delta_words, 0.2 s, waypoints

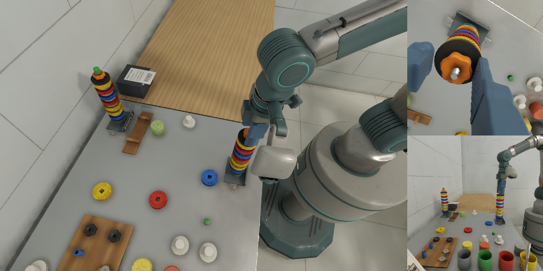R 143 474 304, 0 100 0, -2 0 -100, 47. Camera 714, 3 83 55, 100 -4 0

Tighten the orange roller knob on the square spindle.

R right 9 away 2 ccw 29
